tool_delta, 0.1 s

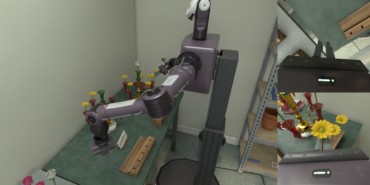R 125 810 1674, -84 50 -22, -26 0 97, 4. L -191 793 694, 0 100 0, 90 0 44, 12. Base. Camera 984, -1 51 86, 100 3 0

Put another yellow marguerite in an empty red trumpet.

R541501487499500501503 L500499499500500500500 B500500500
